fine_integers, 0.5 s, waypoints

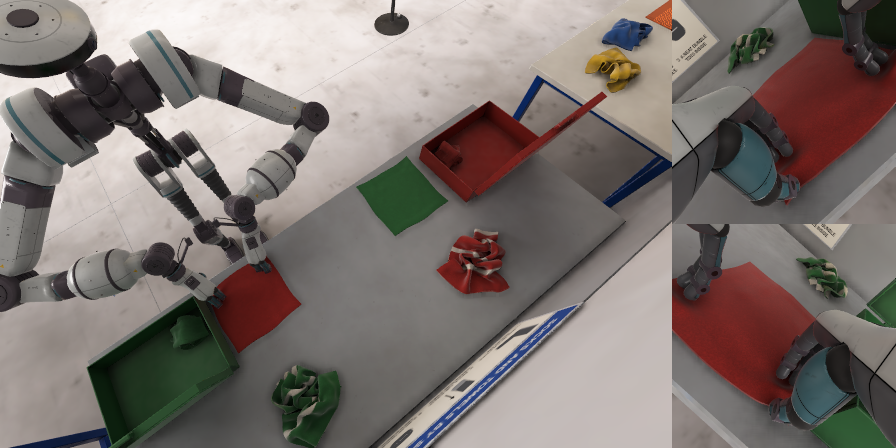R 570 -121 842, 3 0 -100, 97 23 3, 28, tips 21 32 153, 29 82 155, 6 81 155. L 570 80 843, 2 0 -100, -97 25 -2, 28, tips 21 -31 154, 30 -79 155, 6 -81 155. Base. Camera 1099 145 1988, -38 20 -90, 59 80 -7
56986,-12113,84199,19352,24492,261,2849,2101,3249,15345,2943,8169,15487,590,8106,15451,56960,7958,84317,-19156,24662,-249,2817,2108,-3113,15386,2957,-7881,15541,577,-8058,15459,0,0,0

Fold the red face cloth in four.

57603,-12012,83897,19364,24512,219,980,2098,4229,15356,2941,7028,15518,591,7178,15452,57740,7837,84034,-19138,24643,-305,901,2179,-4048,15313,2960,-6694,15475,579,-7096,15456,14,15,-1
